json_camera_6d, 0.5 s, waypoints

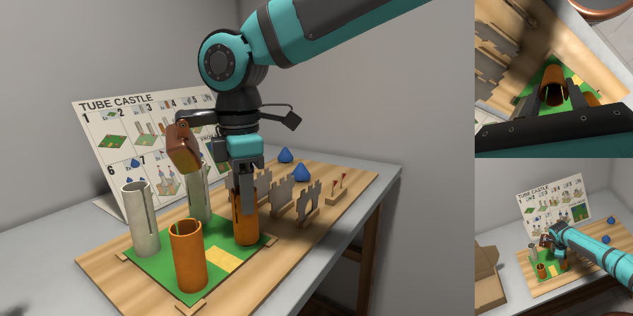R 11 71 463, 7 95 32, 20 30 -93, 44. Camera 313, -7 -95 -32
{"arm": {"position": [0.011, 0.071, 0.463], "rotation": [0.977, -0.129, 0.168, 0.200, 0.299, -0.933], "gripper": 0.044}}

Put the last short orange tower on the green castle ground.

{"arm": {"position": [0.012, 0.077, 0.464], "rotation": [0.977, -0.129, 0.168, 0.200, 0.299, -0.933], "gripper": 0.060}}
